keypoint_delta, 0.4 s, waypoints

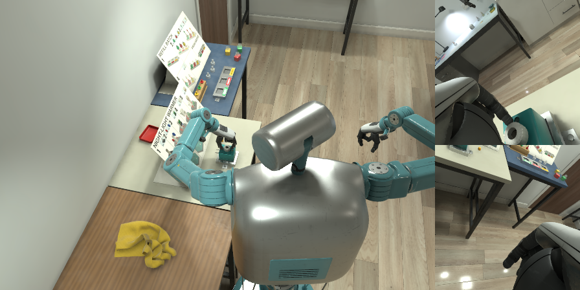R 551 1228 974, 6 98 -21, -57 20 80, 25, tips 15 19 124, 15 75 126, 6 43 74. L -29 1332 1082, -1 100 -1, -100 -1 -5, 19, tips 15 -22 125, 16 -69 126, 7 -45 63. Base. Camera 1419, -4 77 63, 100 6 0

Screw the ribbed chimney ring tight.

R500500500498501504503499497t500500500i500500500m500500500 L498499500515501469491500533t500500500i500499500m500501508 B500500500
